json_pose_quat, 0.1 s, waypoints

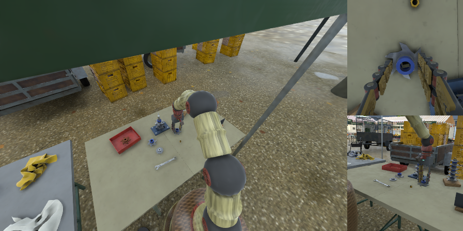R 671 -19 34, 0 0 -100, -18 98 0, 50. Base. Camera 58 171 859, 68 -18 -71, -25 -97 0
{"arm": {"position": [0.671, -0.019, 0.034], "rotation": [0.001, -0.089, 0.996, 0.001], "gripper": 0.050}, "base": [0.000, 0.000, 0.000]}

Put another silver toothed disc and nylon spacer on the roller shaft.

{"arm": {"position": [0.670, -0.020, 0.028], "rotation": [0.004, -0.089, 0.996, 0.002]}}
